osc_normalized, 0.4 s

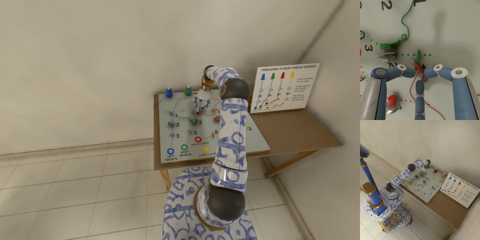R 602 -53 816, -18 19 -97, 84 -49 -25, 21, tips 0 -19 133, 16 9 133, -16 9 133. Base. Head -6 51. Camera 15 142 1456, 62 -7 -78, -11 -99 0

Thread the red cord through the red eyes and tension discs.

[0.030, 0.006, -0.025, 0.091, 0.245, -0.263, 0.70, 0.000, 0.000, 0.000, 0.000, 0.000, 0.000, 0.000, 0.000, 0.000, 0.000, 0.000, 0.000, 0.000, 0.000]
